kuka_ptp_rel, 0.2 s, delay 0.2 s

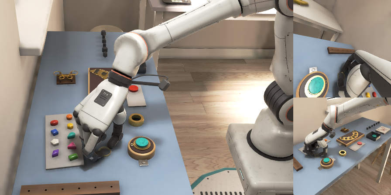R joints -6 11 106 28 48 -83, 619 164 3, 0 0 -100, 64 77 0, 13, tips 24 41 155, 25 89 157, 9 61 94, -14 58 84, -30 58 76. Torso joints 292. Base. Camera 596 865 684, -9 -81 -57, -100 6 8

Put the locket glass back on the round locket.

PTP_REL {A1 -0.09, A2 -0.35, A3 -0.24, A4 -0.60, A5 0.49, A6 0.52}
GRIP(0.0)
